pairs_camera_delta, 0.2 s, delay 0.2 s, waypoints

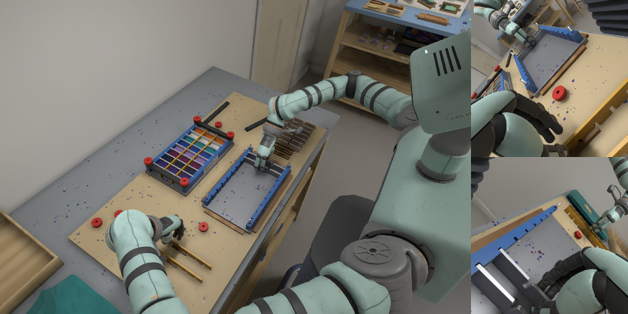R 90 30 982, -9 70 71, -53 57 -62, 11, tips 13 28 105, 20 51 106, 5 51 105. L -163 218 779, -5 67 74, -54 60 -59, 11, tips 12 -27 105, 20 -51 105, 6 -51 105. Base. Camera 784, 5 -68 -73

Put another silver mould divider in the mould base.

R: position x=+32 y=-55 z=-1 rotation rx=+0.6 ry=-0.1 rz=+0.1 grip=+1 thumb thumb_x=+0 thumb_y=+0 thumb_z=+0 index index_x=+1 index_y=+0 index_z=+0 middle middle_x=+0 middle_y=+0 middle_z=+0 | L: position x=+0 y=+0 z=+0 grip=+1 thumb thumb_x=+0 thumb_y=+0 thumb_z=+0 index index_x=+0 index_y=+0 index_z=+0 middle middle_x=+0 middle_y=+0 middle_z=+0 | base forward=+0 left=+0 turn_left=+0.0
